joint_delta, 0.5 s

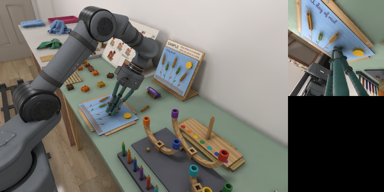R joints -39 32 43 87 -22 99 -108, 437 173 766, -55 8 -83, 82 -13 -56, 16. Torso joints 573. Base. Camera 179 -456 1276, 47 69 -55, 83 -56 1

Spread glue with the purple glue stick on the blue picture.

R502500497501501499497515 B500500500
